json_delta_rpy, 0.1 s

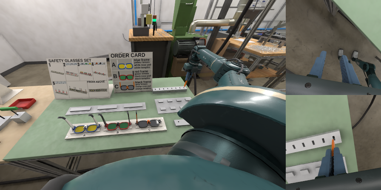R 362 -726 123, 3 1 -100, -57 -82 -2, 5. L 461 324 131, 0 0 -100, -9 -100 0, 32. Base. Head -40 42. Camera 94 -53 525, 57 -47 -67, -64 -77 0

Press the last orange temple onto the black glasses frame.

{"right": {"position": {"x": -13.1, "y": 13.2, "z": 3.6}, "grip": 0.00}}
